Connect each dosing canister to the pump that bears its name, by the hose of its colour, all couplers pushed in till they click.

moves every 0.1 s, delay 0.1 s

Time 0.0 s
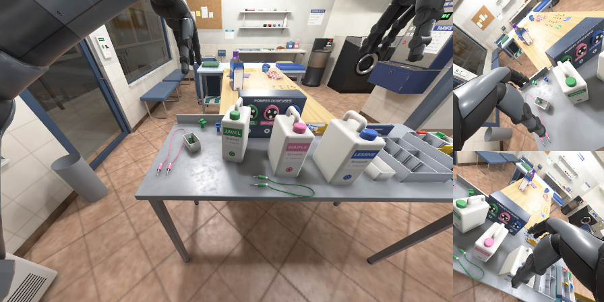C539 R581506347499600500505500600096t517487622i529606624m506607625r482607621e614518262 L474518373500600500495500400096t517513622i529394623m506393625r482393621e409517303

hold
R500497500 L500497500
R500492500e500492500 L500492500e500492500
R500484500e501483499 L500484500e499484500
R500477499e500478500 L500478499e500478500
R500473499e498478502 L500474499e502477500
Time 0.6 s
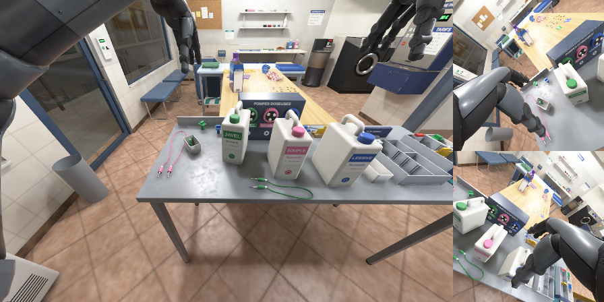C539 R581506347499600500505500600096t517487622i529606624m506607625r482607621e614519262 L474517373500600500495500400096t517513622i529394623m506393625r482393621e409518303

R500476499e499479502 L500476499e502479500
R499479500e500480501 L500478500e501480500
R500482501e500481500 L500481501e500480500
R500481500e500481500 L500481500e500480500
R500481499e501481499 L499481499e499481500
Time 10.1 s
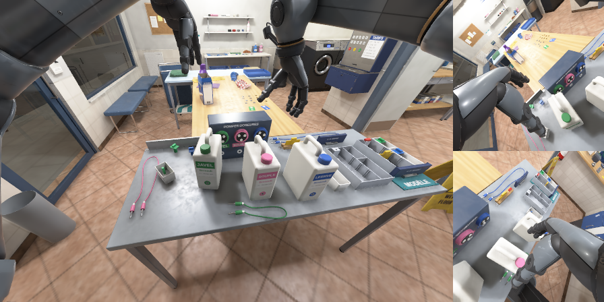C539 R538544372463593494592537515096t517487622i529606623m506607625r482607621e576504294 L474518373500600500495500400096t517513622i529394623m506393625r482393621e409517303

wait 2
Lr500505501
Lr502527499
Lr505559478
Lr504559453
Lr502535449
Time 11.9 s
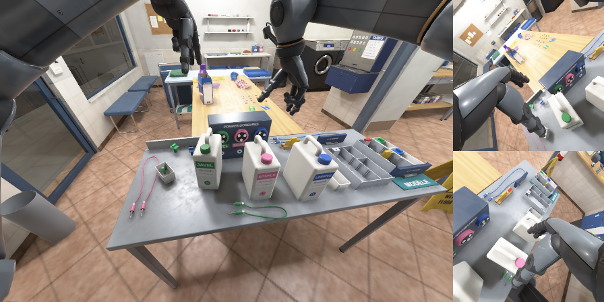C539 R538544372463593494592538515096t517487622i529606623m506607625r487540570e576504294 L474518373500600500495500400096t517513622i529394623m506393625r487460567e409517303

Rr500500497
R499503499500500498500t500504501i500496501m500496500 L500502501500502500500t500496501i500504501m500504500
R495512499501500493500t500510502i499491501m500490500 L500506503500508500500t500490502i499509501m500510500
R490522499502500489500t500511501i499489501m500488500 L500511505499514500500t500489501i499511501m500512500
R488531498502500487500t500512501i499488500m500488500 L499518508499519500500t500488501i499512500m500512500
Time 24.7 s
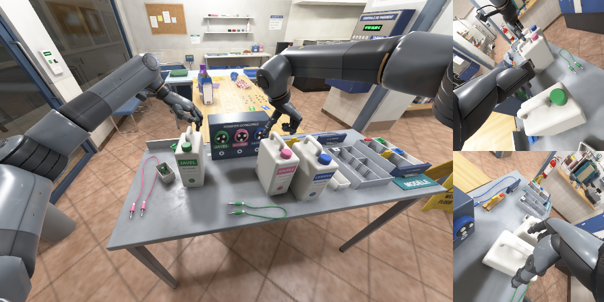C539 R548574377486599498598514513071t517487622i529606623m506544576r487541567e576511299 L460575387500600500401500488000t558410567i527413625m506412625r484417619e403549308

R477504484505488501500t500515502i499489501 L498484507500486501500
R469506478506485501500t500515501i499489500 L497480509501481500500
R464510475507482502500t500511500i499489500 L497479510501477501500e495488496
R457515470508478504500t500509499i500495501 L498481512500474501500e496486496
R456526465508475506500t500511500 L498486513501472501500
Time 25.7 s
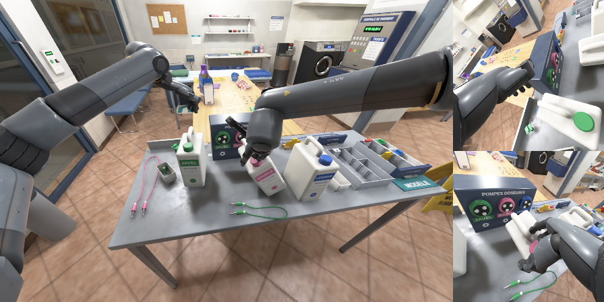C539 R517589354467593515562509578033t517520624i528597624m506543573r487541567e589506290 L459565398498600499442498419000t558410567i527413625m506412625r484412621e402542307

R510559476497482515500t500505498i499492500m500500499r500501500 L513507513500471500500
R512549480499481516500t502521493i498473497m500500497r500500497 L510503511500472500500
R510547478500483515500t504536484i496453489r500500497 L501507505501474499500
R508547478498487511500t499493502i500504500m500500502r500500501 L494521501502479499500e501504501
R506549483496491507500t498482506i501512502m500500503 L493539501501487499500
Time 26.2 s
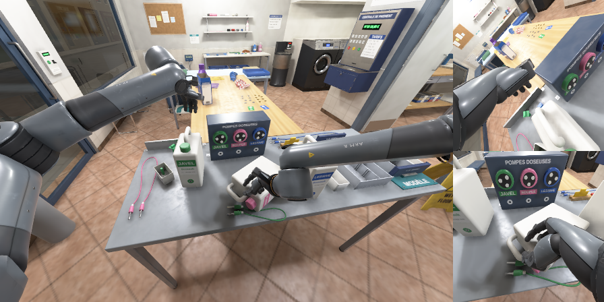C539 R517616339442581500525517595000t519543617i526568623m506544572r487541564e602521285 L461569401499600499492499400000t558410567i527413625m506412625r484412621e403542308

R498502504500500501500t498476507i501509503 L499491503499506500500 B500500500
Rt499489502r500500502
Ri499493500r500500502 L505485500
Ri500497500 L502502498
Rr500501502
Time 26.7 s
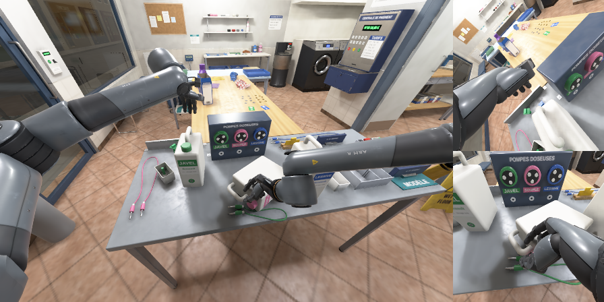C539 R517617338443582500524516596017t516523623i526570625m506544575r487540566e603522285 L461569402499600499494499400000t558410567i527413625m506412625r484412621e404541308

R500502502
Ri500501500
hold
hold
Re509512497 L501500500
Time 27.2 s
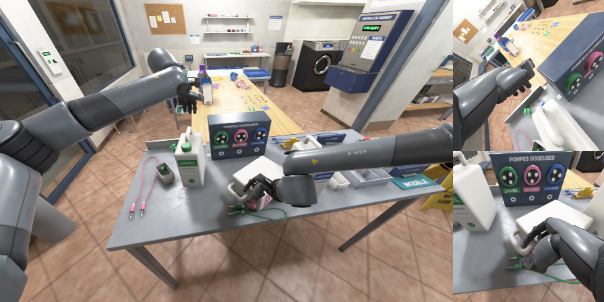C539 R517616338442582500524517596018t516523624i526570625m506544575r487540567e604522285 L461569402500600499494499400000t558410567i527413625m506412625r484412621e404541308

Re515522494
Rr500501500e516526493
Re516527492
Re514527492
Re512526492
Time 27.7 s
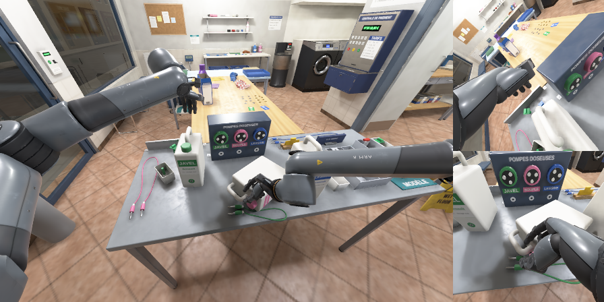C539 R517617338442582500524517596018t516523624i526570625m506544575r487541567e610532282 L461569402500600499493499400000t558410567i527413625m506412625r484412621e404541308

Rr500499500e510527492
Re509526492
Re508525492
Re507528492
Rr500501500e506528490 Le500503500
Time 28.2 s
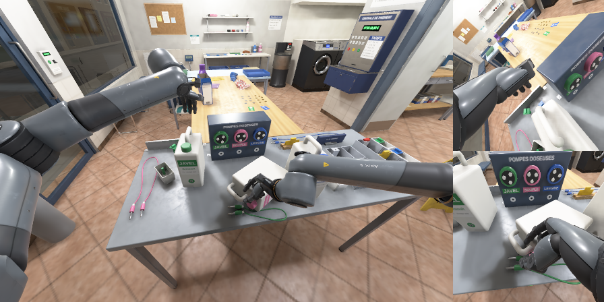C539 R517617338442582500524517596018t516523624i526570625m506544575r487540567e615545278 L461569402500600499493499400000t558410567i527413625m506412625r484412621e404541308

Re506528490
Re504530490
Re503529490
Re501530490
Re499533489
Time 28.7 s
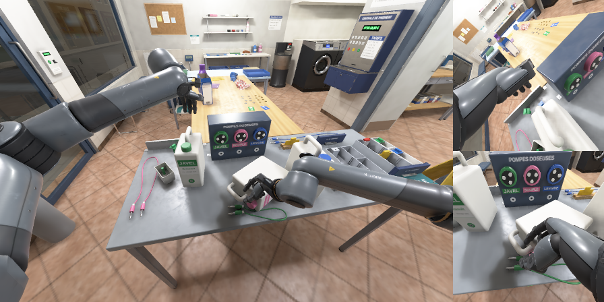C539 R517616338442581500524517596018t516523624i526570625m506544575r487540566e617560273 L461569402500600499493499400000t558410567i527413625m506412625r484412621e404542308

Re497536488
Re495537487
Re496526490
R502503502
hold
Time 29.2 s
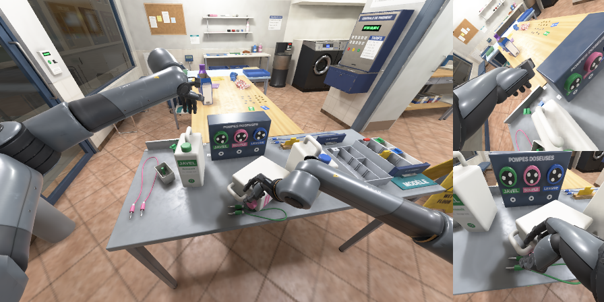C539 R517617338442581500524517596018t516523624i526570625m506544575r487540566e616577267 L461569402500600499493499400000t558410567i527413625m506412625r484412621e404542308

Rr500500501
hold
hold
Le502515503
Le505529506
Re500501500 L500502501500500500500e509533506
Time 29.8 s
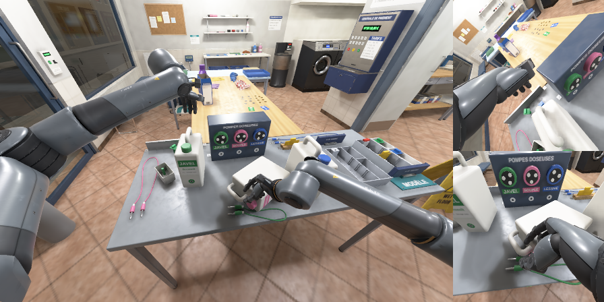C539 R517617339442581500524517596018t516523624i526570625m506544575r487540567e616578267 L461570402500600499493499400000t558410567i527413625m506412625r484412621e404545309

Le512532506
Le515531506
Le519531506
Le522529506
Le524527505
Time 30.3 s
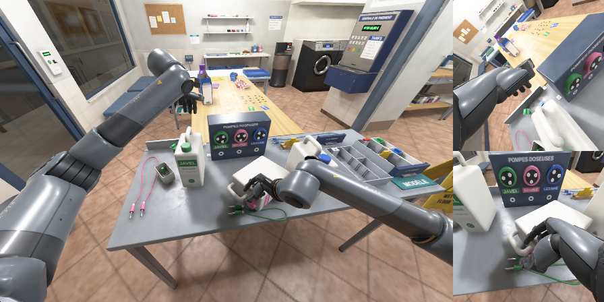C539 R517617339442582500524517596018t516523624i526570625m506544575r487540567e616577267 L461569402500600500493500400000t558410567i527413625m506412625r484412621e412562312

Le527526504
Le528522503
L500501500
R501502500 Le506504501
hold
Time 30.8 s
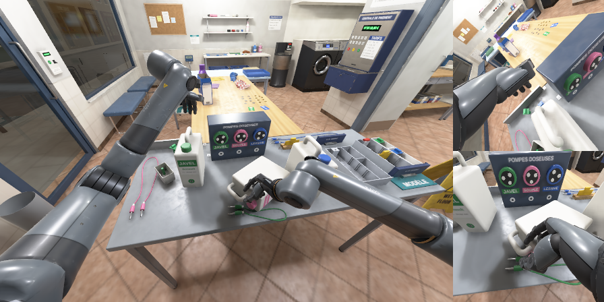C539 R517617339442581500524517596018t516523624i526570625m506544575r487540567e616577267 L461569402500600500494500400000t558410567i527413625m506412625r484412621e424574314

hold
hold
Lt510508508i500505500m500505500r502530489
Lt515525525i500499500m500499500r504549457
Lt505548542i501493500m500493500r503541449
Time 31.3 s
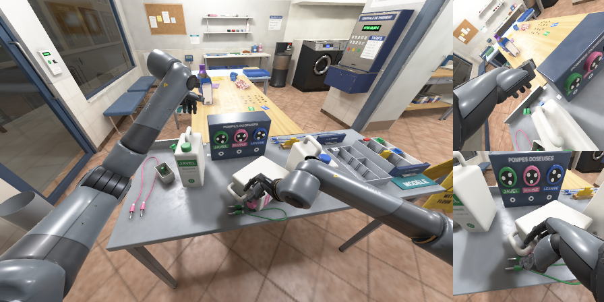C539 R517616339442581500524517596018t516523624i526570625m506544575r487540567e616577267 L461569402499600500493500400000t563414571i527415625m506414625r485431615e424574314

Lt474569548i501487500m500486500
Lt449569535i502484499m500484500
Lt454551515i501487498m500486499r500500495
Lt475532500m500492500
Lt488517496
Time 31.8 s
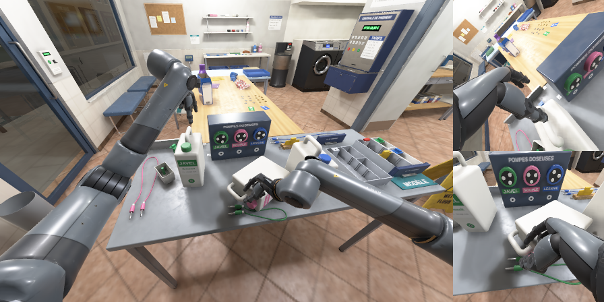C539 R517616339442581500524517596018t516523624i526570625m506544575r487540567e616577267 L461569402499600500493500400093t523504625i529395624m506394624r487460567e424574314

Lm500499500
Rr500501500
R502497497t501503500i500497500r500500499 L506497497500501500500t498490501i499510501m500505499
R502488490t501513497i499488497m500500498r500500498 L515493491499502500500i498516502m500511500
R509483483499498501500t502523494i498478493m500500497r500500497 L524489482499504500500t499490501i499515501m500512500
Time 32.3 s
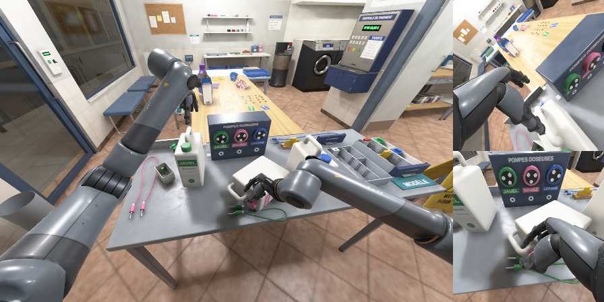C539 R518614336442581500524517596012t517526623i525566624m506544575r487540566e617575266 L464568400500600499492499400087t517504624i528404625m506398624r487460567e426574314

R519485478498493502500t502525492i498477491m500500497r500500497 L531488473500507501500t500490500i499513500m500513500
R526491477497489503500t500491503i501509503m500500502r500500502 L532492464503511502500t500488500i499511500m500512500
R529498479497487504500t499484504 L529500457506516502500t500488500i499511500m500512500
R527501484497487504500 L522511454509519501500t500488500i499510500m500512500
R521501489498489504500e506479473 L515521454511520500500t500489500i500505500m500512500
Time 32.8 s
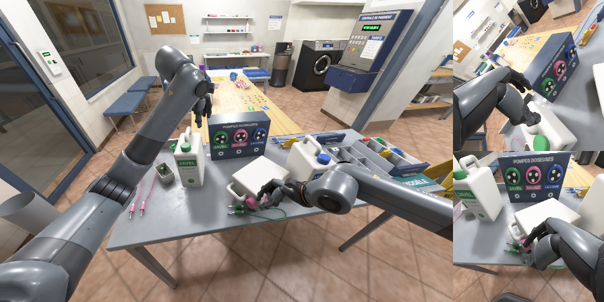C539 R529610326439578487507522597009t517529623i525565625m506544575r487540567e624561252 L478565383497600506472505404055t517490624i526421625m506416624r487460567e426579313

R513501493499493503500 L511529457512520498500t500498500i500502500m500502500
R506502497 L510534460511520497500t501482497i499511498m500508498r500499498
L510538463510518495500t500499500i500502500m500503500r500499500
L512541467508516494500t501490498i500505499m500507499r500500499
R500500500 L515542470506514493500t500505501i500495501m500499501r500500501
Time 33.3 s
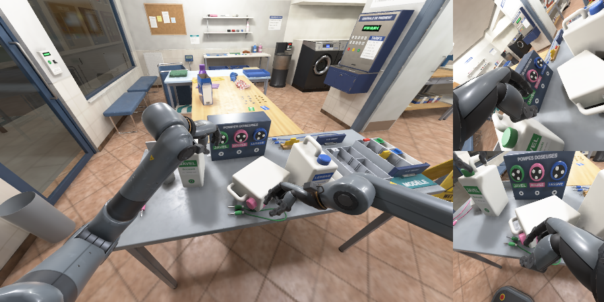C539 R534611323438576481498523597013t516525623i525567625m506544575r487540567e626555244 L486585359511595528440529426032t517477623i526429624m506427624r487459566e414606287

L516542473505512492500
L518544477504510492500t499505501r500500501
L519545480502509492500i500499500
L518543484501508493500
L517539489501506494500
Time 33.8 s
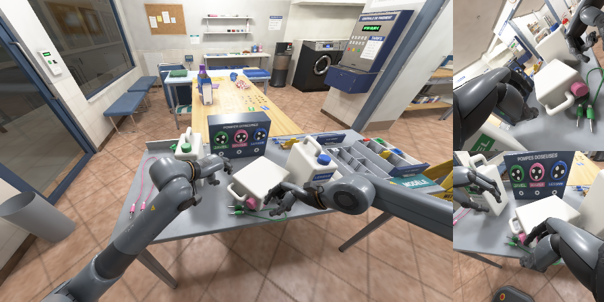C539 R534611323438576481498523597013t516525623i525567625m506544575r487540567e625555245 L496609347530591530432542440038t517480624i526426625m506426624r487460567e410617262

L514533493500503496500
L510525498500502498500
L507515501
hold
L500501500
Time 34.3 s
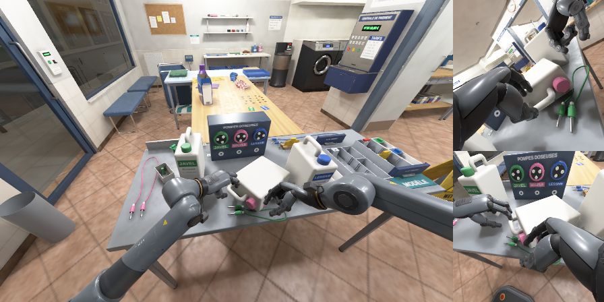C539 R534611323438576481498523597013t516525623i525567625m506544575r487540567e625555244 L502620345535589529431545443038t517480624i526426625m506426624r487460567e412619257

hold
hold
L502506502t500496500i500504500m500505500
L505513504t501488498i500506499m500505499r500500499
L506518504t500498500i500502500m500501500r500501500
L507520505t501494499i500504499m500503499r500500499
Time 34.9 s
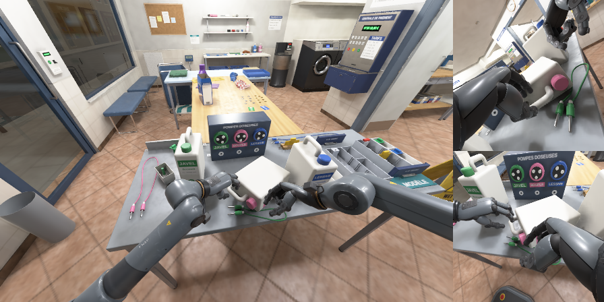C539 R534611323438576481498523597013t516525623i525567625m506544575r487540567e625555244 L503625346535589529431545443026t517473623i526430624m506430624r487460566e413620256

L507518505t501484495i499509498m500509497r500500498
L506516504500500499500t500499500i500501500m500501500r500499500
L505514503t499507502i500497501m500496502r500500501
L505511503t500510503
L504508503t500506501
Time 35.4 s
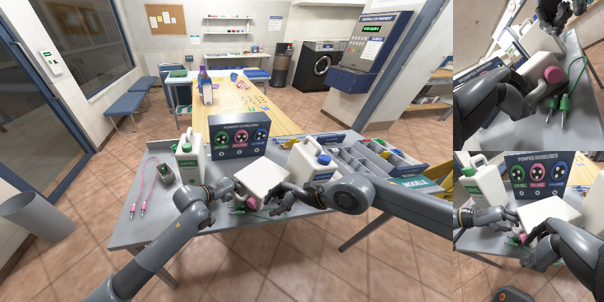C539 R535611323438576481498523597013t516525623i525567625m506544575r487540567e626555245 L506633349536589530432546443026t517475624i525431624m506433624r487460566e416621256

R502501501 L503503503t500501500m500496501
Lm500495501
L503501501m500494502
hold
R501500501 L502501501t500494500i500505500m500503501
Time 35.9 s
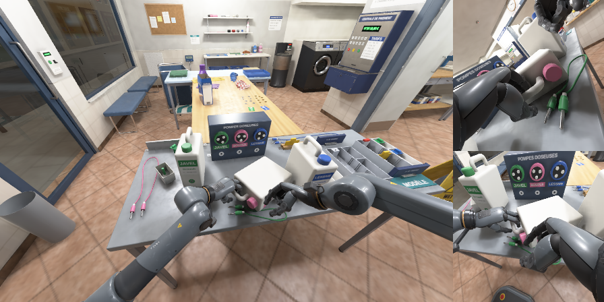C539 R535611323438576481498523597013t516525623i525567625m506544575r487540567e626555245 L507634349536589530432547443028t517476624i526431625m506432624r487460567e417621256

Lm500504500
Lt500494500i500505500m500505500
Lt500495500i500505500m500505500
Lt500495500i500505500m500505500
Lt500495500i500505500m500505500
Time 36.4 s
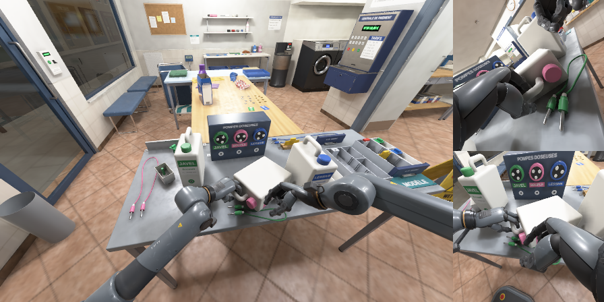C539 R534611323438576481498523597013t516525623i525567625m506544575r487540567e625555244 L507634349535589529432546443014t517469624i525438625m506439625r487460567e416621256

Lt500495500i500505500m500505500
R499500500 Lt500495500i500505500m500505500
Lt500495500m500505500
Lt500495500i500500499m500501500
Lt501493497i500506498m500504498
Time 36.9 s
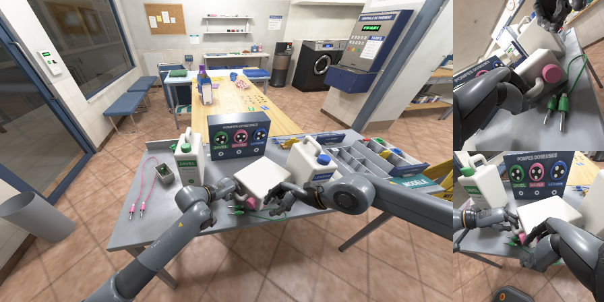C539 R534611323438576481498523597013t516525623i525567625m506544575r487540567e625555244 L507634349535589529432546443001t517462624i524442625m506446625r487460567e416621256

Lt503477489i499514494m500511493r500500498
Lt505465479i498522490m500519488r500500497
Lt506464478i498523489m500519488
Lr500500497
L498495500t506467480m500515491r500500497
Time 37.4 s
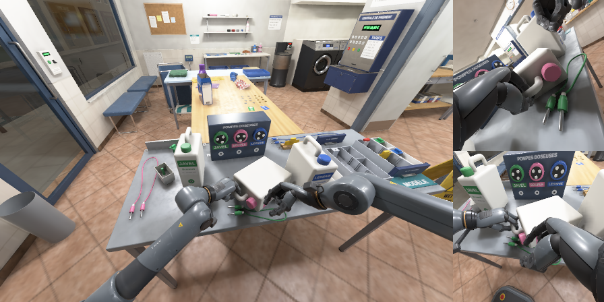C539 R534611323438576481498523597013t516525623i525567625m506544575r487540567e625555244 L507635349535589529432545443000t517455621i524445624m506450622r487460564e416621256

L497491503501501500500
L497487505501503500500i498522490r500500497
L496483508501504500500e493495516
L496478510501504499500
L495471510501505499500r500499498
